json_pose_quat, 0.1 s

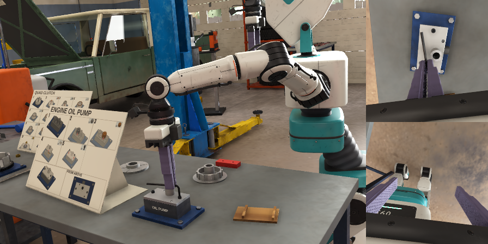R 279 -121 342, 0 0 -100, 0 -100 0, 128. L 399 644 96, -3 2 -100, -3 -100 -2, 4. Base. Camera 21 1529 493, 34 -91 -24, -94 -32 -10
{"right": {"position": [0.279, -0.121, 0.342], "rotation": [0.000, -1.000, 0.000, 0.000], "gripper": 0.128}, "left": {"position": [0.399, 0.644, 0.096], "rotation": [0.011, -1.000, 0.013, 0.017], "gripper": 0.004}, "base": [0.000, 0.000, 0.000]}

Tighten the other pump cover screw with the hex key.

{"right": {"position": [0.279, -0.121, 0.341]}, "left": {"position": [0.398, 0.638, 0.096], "rotation": [0.013, -0.991, 0.133, 0.017], "gripper": 0.000}}
